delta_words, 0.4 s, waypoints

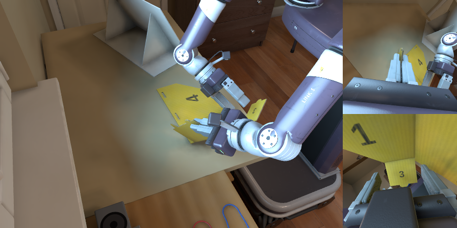R 201 646 645, 70 51 -50, -22 82 53, 94. L 67 553 479, -60 51 62, 48 -39 79, 6. Base. Camera 729, 0 73 68, 100 0 0

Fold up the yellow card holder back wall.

R left 37 up 28 away 35 tipnear 1 cw 4 L left 1 down 3 near 1 ccw 1 tipright 3 close 6 B500500500
